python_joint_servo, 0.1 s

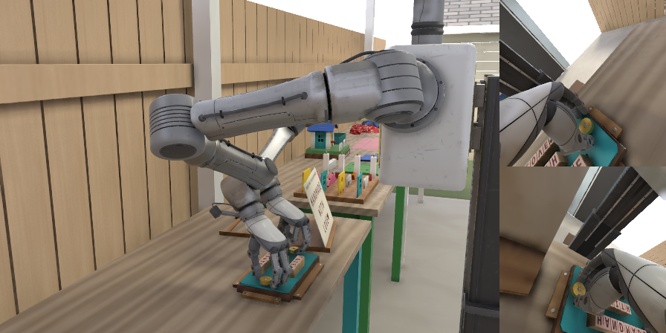R joints 70 41 -103 95 -66 65 65, 379 -104 42, 0 0 -100, -98 18 0, 19, tips 15 31 134, 26 67 135, 7 64 134, -12 46 60. L joints 76 34 -102 116 105 -75 -110, 376 104 42, 0 0 -100, 94 -35 0, 42, tips 14 -20 134, 24 -78 136, 6 -78 135, -11 -43 67. Torso joints 840. Base. Camera -23 1091 543, 40 -89 -21, -91 -41 -1
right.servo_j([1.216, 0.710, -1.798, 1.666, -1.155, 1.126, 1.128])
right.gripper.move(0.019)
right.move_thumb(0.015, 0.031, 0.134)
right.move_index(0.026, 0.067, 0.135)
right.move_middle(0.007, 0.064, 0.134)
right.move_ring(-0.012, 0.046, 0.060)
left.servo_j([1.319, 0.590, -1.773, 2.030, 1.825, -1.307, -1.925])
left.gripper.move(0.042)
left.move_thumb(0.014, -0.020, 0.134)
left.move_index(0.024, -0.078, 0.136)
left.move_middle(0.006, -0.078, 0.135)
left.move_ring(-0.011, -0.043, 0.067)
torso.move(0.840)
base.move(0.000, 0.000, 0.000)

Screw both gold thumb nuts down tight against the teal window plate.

right.servo_j([1.213, 0.713, -1.799, 1.670, -1.155, 1.122, 1.134])
right.gripper.move(0.004)
right.move_thumb(0.017, 0.066, 0.119)
right.move_index(0.023, 0.053, 0.129)
right.move_middle(0.006, 0.053, 0.128)
right.move_ring(-0.011, 0.046, 0.060)
left.servo_j([1.320, 0.590, -1.773, 2.031, 1.825, -1.307, -1.924])
left.gripper.move(0.039)
left.move_thumb(0.015, -0.023, 0.135)
left.move_index(0.025, -0.078, 0.135)
left.move_middle(0.007, -0.077, 0.136)
left.move_ring(-0.011, -0.044, 0.071)
